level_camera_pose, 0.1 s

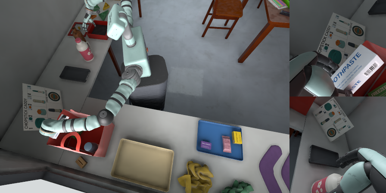R -523 800 1028, 0 100 0, -77 0 -64, 73, tips 13 -4 105, 18 82 106, 4 82 105. L -635 866 206, 0 100 0, 92 0 -38, 35, tips 12 -14 105, 17 -61 105, 3 -62 105. Base. Camera 1183, -7 91 42, 100 7 0
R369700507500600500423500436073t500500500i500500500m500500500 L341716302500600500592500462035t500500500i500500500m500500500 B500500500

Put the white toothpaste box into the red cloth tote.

L341716303500600500591500459020t501489498i500508498m500503499
